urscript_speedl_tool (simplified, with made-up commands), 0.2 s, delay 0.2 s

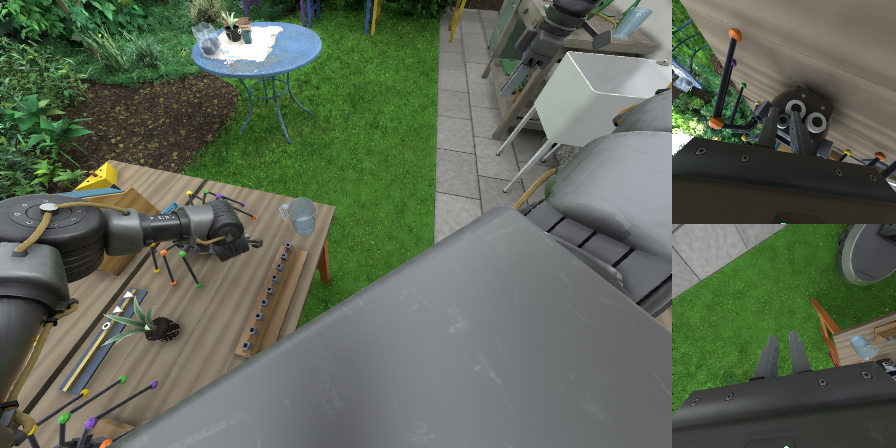R 428 291 586, -12 99 6, -45 0 -89, 16. L -370 634 373, -51 66 55, -40 38 -83, 17. Base. Camera 717, 0 84 54, 100 0 0

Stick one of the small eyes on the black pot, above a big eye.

right: speedl(in_tool([0.000, 0.000, 0.000, 0.00, 0.00, 0.00]), a=5)
right: rq_move(218)
left: speedl(in_tool([-0.005, -0.001, 0.002, 0.00, 0.00, 0.00]), a=5)
left: rq_move(183)
set_base([0.000, 0.000, 0.00])
